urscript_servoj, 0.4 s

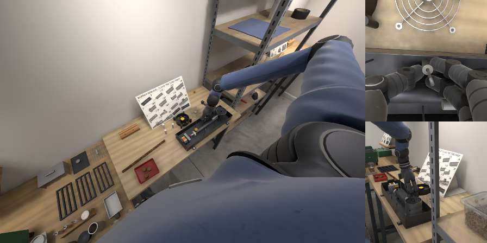R joints 87 65 -123 113 -52 -21 -151, 603 -462 902, 14 -3 -99, 23 -97 6, 4, tips 0 -14 176, 15 15 178, -15 10 176. Torso joints 920. Base. Head -24 55. Camera 122 -39 1724, 52 -23 -82, -41 -91 0
servoj([1.5260, 1.1413, -2.1538, 1.9766, -0.9107, -0.3744, -2.6360])
rq_move(248)
set_thumb([0.000, -0.014, 0.176])
set_index([0.015, 0.015, 0.178])
set_middle([-0.015, 0.010, 0.176])
set_torso([0.920])
set_base([0.000, 0.000, 0.0000])
set_head([-0.4173, 0.9567])

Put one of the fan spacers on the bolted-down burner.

servoj([1.5262, 1.1423, -2.1533, 1.9776, -0.9093, -0.3753, -2.6368])
rq_move(235)
set_thumb([0.000, -0.019, 0.176])
set_index([0.015, 0.020, 0.178])
set_middle([-0.015, 0.015, 0.176])
set_base([0.000, 0.000, -0.0001])
